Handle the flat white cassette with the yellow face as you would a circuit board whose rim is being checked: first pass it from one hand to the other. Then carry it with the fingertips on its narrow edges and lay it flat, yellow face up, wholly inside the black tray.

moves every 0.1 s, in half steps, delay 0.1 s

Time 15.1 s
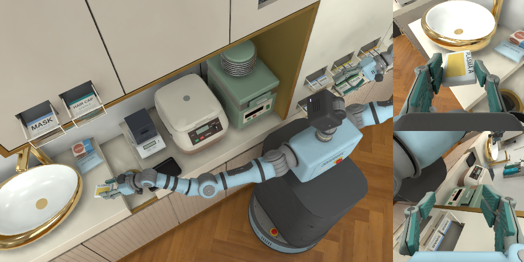C560 R631800473422557476438424521078e717801457 L381848385413549500509515598054e489840382

R500460500e503464503 L500460500e501460498
R500460500e503462503 L500460500e501458498
R500454500e499454498 L502454499e500456500
R500456500e499456496 L502456499e501458502
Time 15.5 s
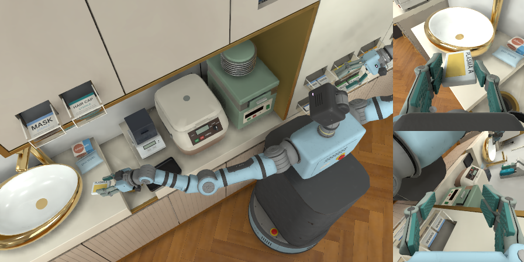C560 R631791473421557476438424521078e717792458 L381839385412548500509515598054e489831382

R500460500e501462502 L500460500e500460500
R500460500e503464503 L500460500e500460500
R500458500e500460500 L500458500e500458500
R502458499e501460502 L500458500e500458500
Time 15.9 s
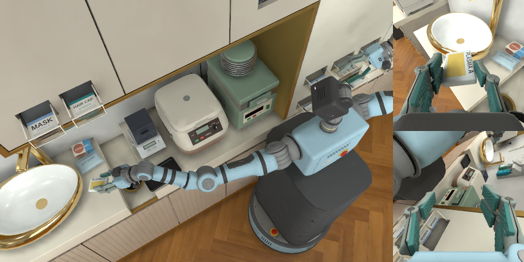C560 R631781473421557476438424521078e717783457 L381830385413548500509515598054e489821382

R502458499e503462503 L500458500e500458500
R500458500e500458500 L502456499e500458500
R500458500e499458498 L502456499e500460500
R500462500e503464503 L500462500e500460500
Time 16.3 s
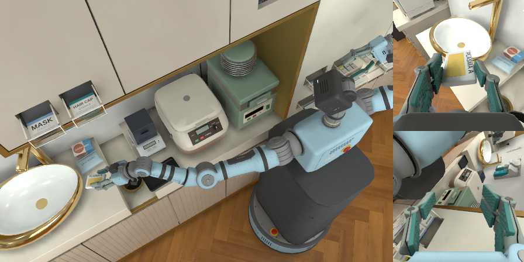C560 R631772473422557476438424521078e717773457 L382821385413548500509515598054e489812382

R500472500e508476514 L500472500e501464496
R500480500e506484515 L500478500e503472495
R501488502e503490505 L502486499
hold
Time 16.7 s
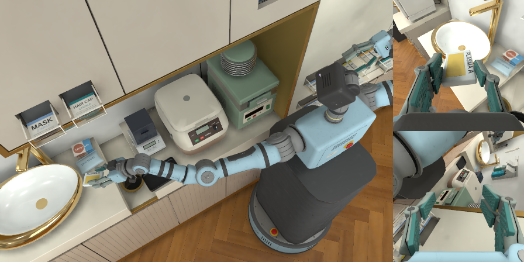C560 R631766473421557476438424521078e718767460 L381815385412548500509515598054e489804381

hold
hold
hold
R502498499 L501498502
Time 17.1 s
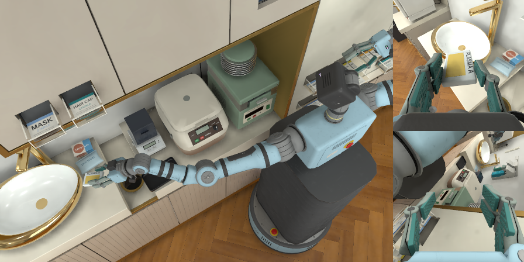C560 R631766473422557476438424521078e718767460 L381815385413548500509515598054e490804381

R501498502496504501500 L503492512500504500500
R498496507487510499500 L511482532501512498500
R493494512476516496500 L519470555503522497500
R490492517467522494500 L526458576506532498500
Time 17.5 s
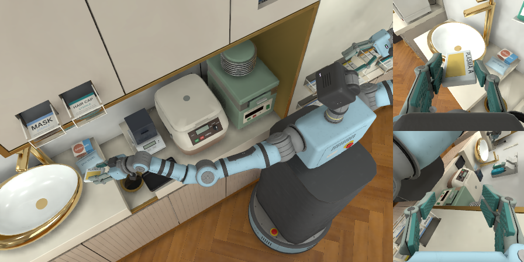C560 R630766474421556476439426529078e718767460 L383812390413549506515514598054e490803381

R489490520463526493500 L532452589506538500500
R489488522461528492500 L537450592506540500500
R487486520459526494500 L541448591507538502500
R485480514458524499500 L544448590508538506500
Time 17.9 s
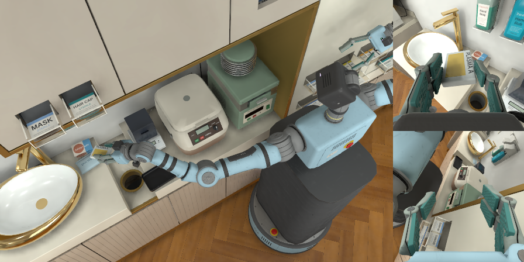C560 R628764478419554476444443560078e716763461 L390802408418549530539511591054e490802380

R484478510458526499500 L548450589508538506500
R483482505458526499500 L552452588508538506500
R482490503461524500500 L555452583508536506500
R482494503459526501500 L561452583508536506500
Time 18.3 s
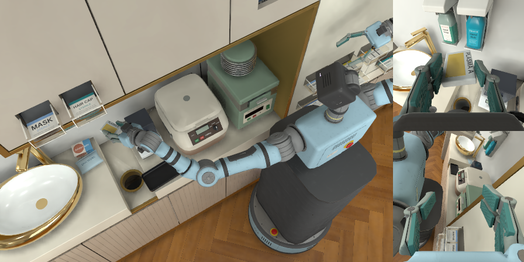C560 R624760480416547475457467584078e714759461 L401792427426543552561509579054e490801380

R485496504460524498500 L565454582508536508500
R488498503467520499500 L570456579508536508500
R492498502477514500500 L573458574508534508500
R496498501490506501500 L577460571508534508500
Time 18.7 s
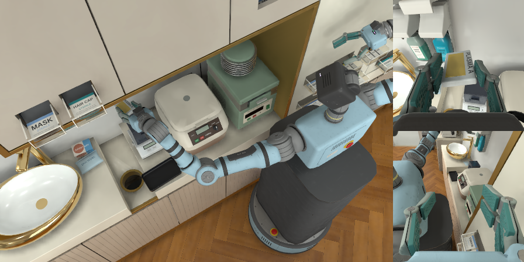C560 R621760481412542477472493596078e715760462 L416782444439536571578510562054e489802381

L580462568508536506500
L584464567508536506500
L587466564508534506500
L590470559508534506500
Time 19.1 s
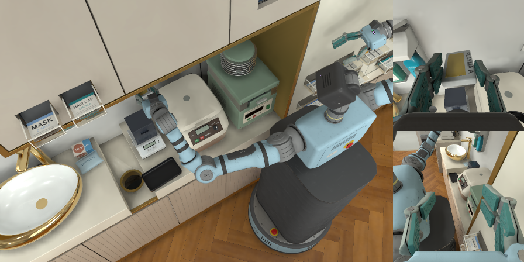C560 R620759481412541477473495596078e715761462 L434774459457530585590512542054e489803384

L593472554506534507500
L598474551506534507500
L600476548507534504500
L601478544507534502500
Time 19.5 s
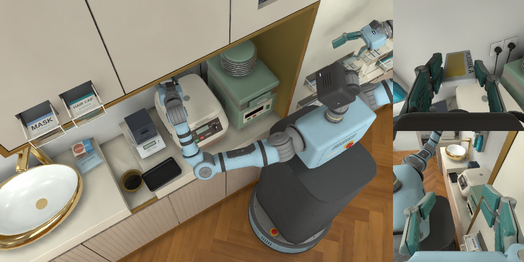C560 R620759481412541477473495596078e715761462 L454769470476524594597515521054e488804388

L606480540505534505500
L605482536505534505500
L608486531505536503500
L609488527505536503500
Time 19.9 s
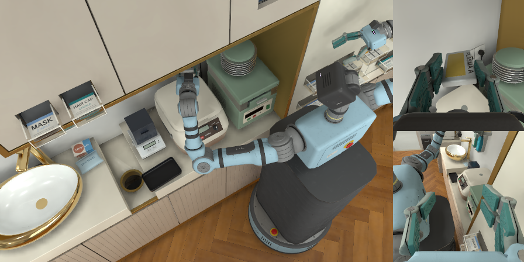C560 R620759481412541478473495596078e715761462 L477765478498520598598518498054e487806395

L608490523505534503500
L610494518504534501500
L609496514502534501500
L612496510502536501500
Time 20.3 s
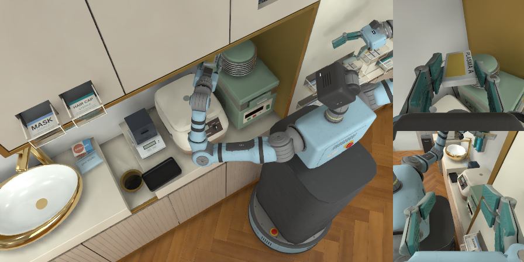C560 R620759481412542478473495596078e715761462 L500763483521518596595520476054e487808403

L613498505502536501500
L610500502501536502500
L612502499501536502500
L611504496501536502500
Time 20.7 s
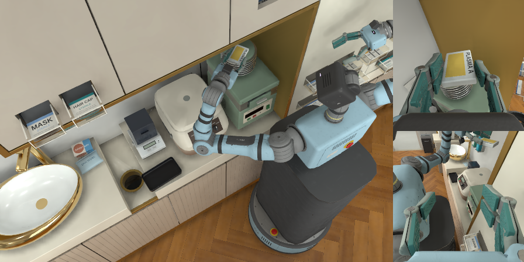C560 R620759481412542478473495596078e715761462 L525763484544517588585522453054e488810416

L612506493500536500500
L613504489498538499500
L612504487496538499500
L608504486496536499500
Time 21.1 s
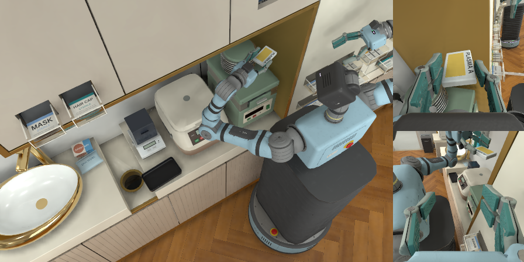C560 R620759481412542478473495596078e715761462 L549764482566518573570521432054e495812434

L609502483494536500500
L611500483491538498500
L609500483489536497500
L609500481485536498500
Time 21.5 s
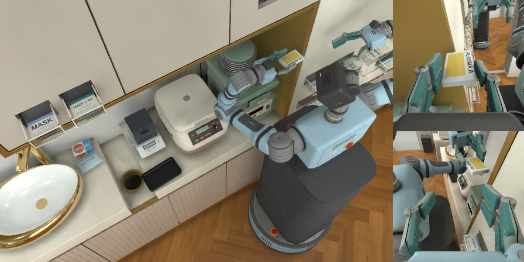C560 R620759481412542478473495596078e715761462 L573765479583521552550516415054e511812456

L603498481484534500500
L586496481484526502500
L559498487488518501500
L528498490
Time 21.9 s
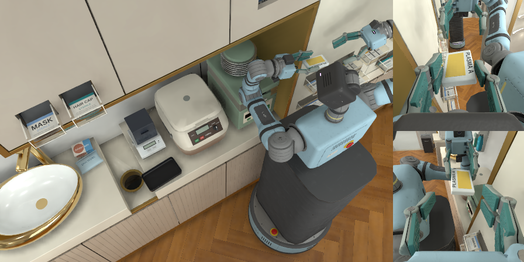C560 R621759481412542478473495596078e715761462 L593765475592526530529506405054e537809472

L505498497498502501500
hold
hold
hold
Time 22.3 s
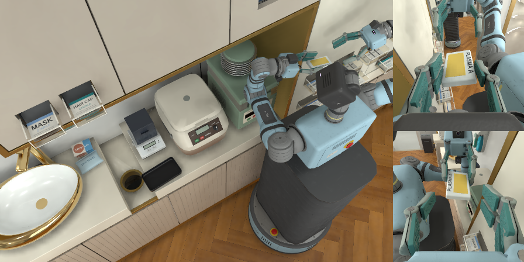C560 R620759481412541477473495596078e715761462 L595765474593527527527504404054e542808473

hold
R502500499
hold
R500500500
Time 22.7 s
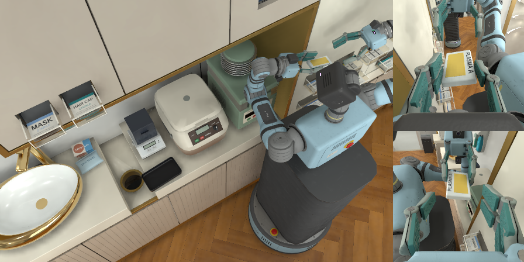C560 R621759481412541477473495596078e715761462 L595765475592527527527504404054e542808473

hold
hold
R487506497
R471512493499498498500
R460516490499498496500
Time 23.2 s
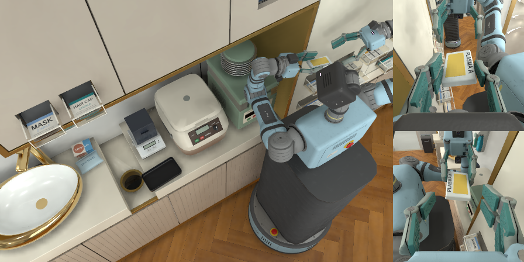C560 R619760481412542477473495596078e715760462 L596765475592527527527504404054e543808473

R456516489
R462514489500500500500
R473512493
R484510496
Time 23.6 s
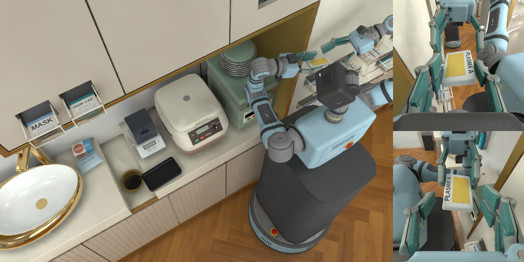C560 R610764479413544476472496596078e707749456 L595765474593526527527504404054e543808473

R489508499
R494502500500500500500
hold
R498500499
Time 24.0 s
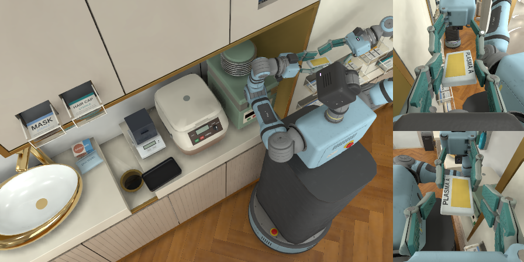C560 R608765479413543476472496596078e704746454 L595765475592527527527504404054e543808473

R499500498500500500460
R500500500500500500460
R500500500500500500460
R500500500500500500460
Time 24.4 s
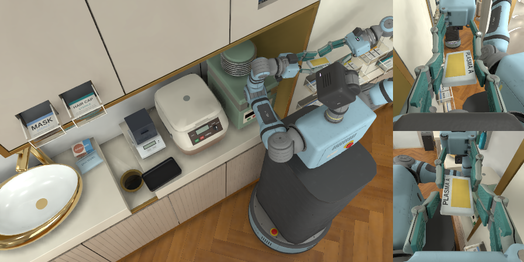C560 R608765478413544476472496596056e704746454 L595765475592527527527504404054e542808473

R500500500500500500490
R500500500500500500490
R500500500500500500490
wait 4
L500500500499500498521
hold
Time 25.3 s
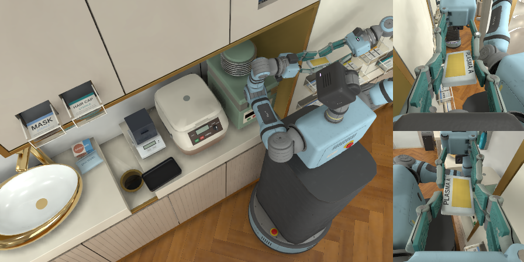C560 R608765478413543476472496596054e704746454 L595765475592527528527504404054e543808473

hold
hold
hold
hold
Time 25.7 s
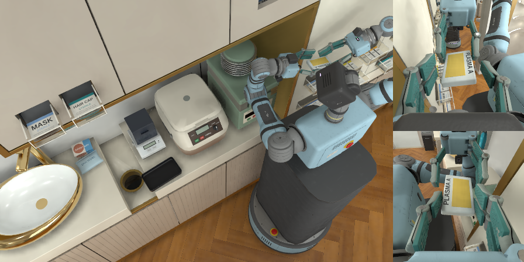C560 R608765478413544476472496596054e704746454 L595765475593526528527504404076e543809473

L493496496
L479492491
L462490489
L448486485
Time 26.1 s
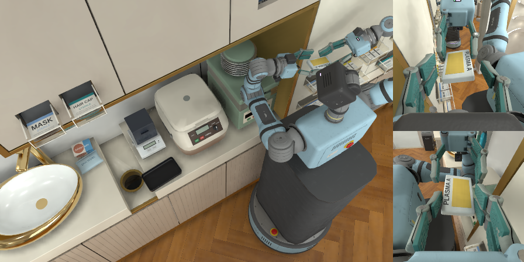C560 R608765479413543476472496596054e704746454 L592764474592526528528504404075e539808473

L448486485
L457488487
L475492490
hold
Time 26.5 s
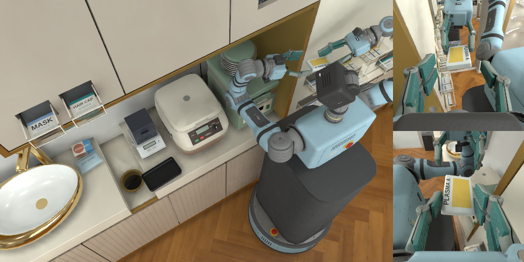C560 R608765478413544476472496596054e704746454 L582761471592526528528504404075e523805466

hold
hold
hold
L484510508504488507508
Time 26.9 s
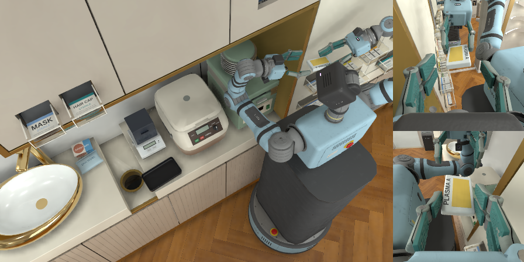C560 R608765478413544476472496596054e704746454 L582761471593526528527504404076e522805465

L468520519510474514500
L449528528510462516500
L431532535506454515500
L415534537501448512500
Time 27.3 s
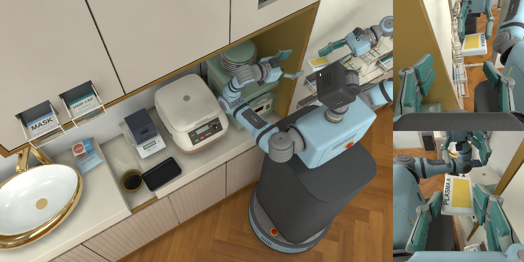C560 R608765478413543476472496596054e704746454 L573766476581532549547513413083e516805461

L406534535498446507500
L403534532494446502500
L400534529491448498500
L400536522491450496500
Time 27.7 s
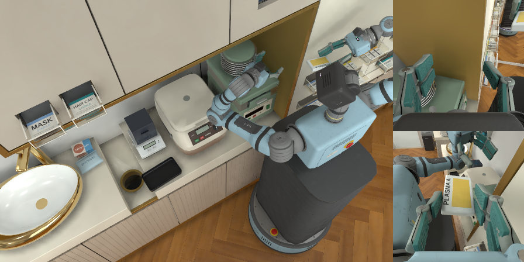C560 R608765478413543476472496596054e704746454 L553773483555536575577513438083e504809449

L401538516490450494500
L397540511487450491500
L398542504487452489500
L398544498487452489500
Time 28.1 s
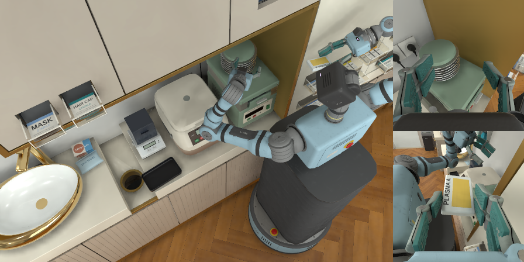C560 R608765478413543476472496596054e704746454 L531782487528540587595503468083e495814434

L403544493487454491500
L402546489487454491500
L405548484487456491500
L404548480489454490500
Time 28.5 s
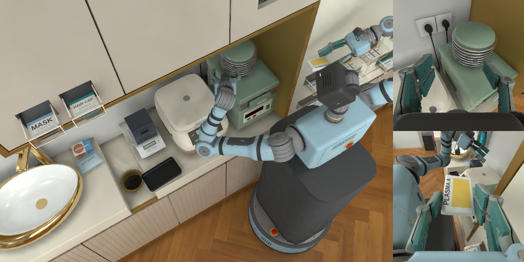C560 R608765478413543476472496596054e704746454 L509791485501547588600494501083e491818418

L402550474488454493500
L407550469488456495500
L408550464488456495500
L409548460489456497500
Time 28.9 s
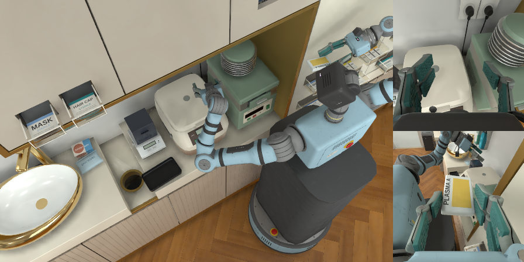C560 R608765478413543476472496596054e704746454 L488802480477555580593490534083e489819402

L412548457489456499500
L415546454490458501500
L414548450490458503500
L417548445491458504500
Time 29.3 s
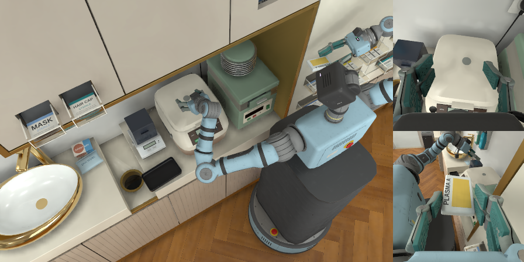C560 R608765478413543476472496596054e704746454 L469813471454560565578493562083e490817389

L416546442489458507500
L420546440490460509500
L422550440490460509500
L425552437491462513500
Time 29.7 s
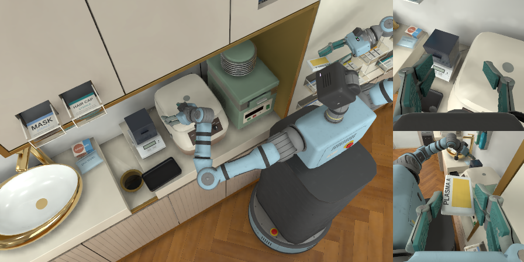C560 R608765478413544476472496596054e704746454 L450823459434561545557501582083e492814380

L431554435491464515500
L437560434493466514500
L445566434495466514500
L457572433496468516500
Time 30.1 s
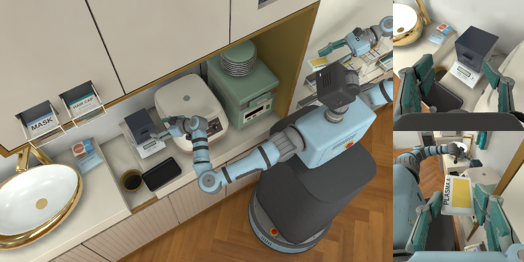C560 R608765478413544476472496596054e704746454 L435835446420555523534510594083e493813375

L467580432498470515500
L485584434499472513500
L500586436503472510500
L512590435504472507500
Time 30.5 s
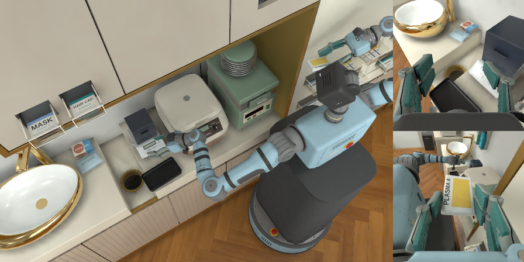C560 R608765478413544476472496596054e704746454 L429853432411546505512513598083e497822372

L524588442505474505500
L535588445505474505500
L547584450507474504500
L557580458509474502500
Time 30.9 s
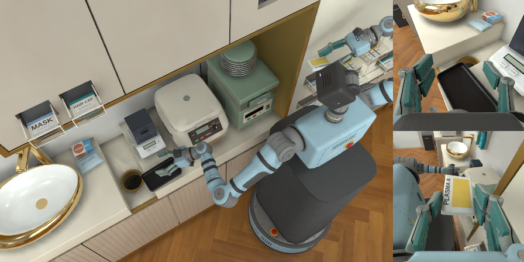C560 R608765478413544476472496596054e704746454 L435871420410542490493508599084e507837370

L563576463509474502500
L557562473509478502500
L549546481506482500500
L528526490504490499500
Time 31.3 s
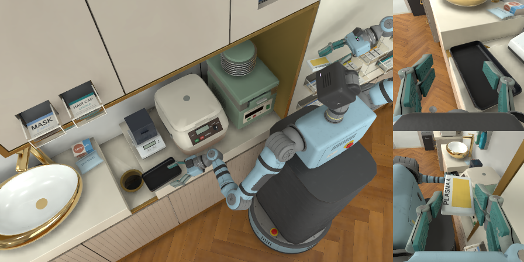C560 R608765478413544476472496596054e704746454 L448886412412542477476501597083e521851371

hold
hold
hold
hold
hold
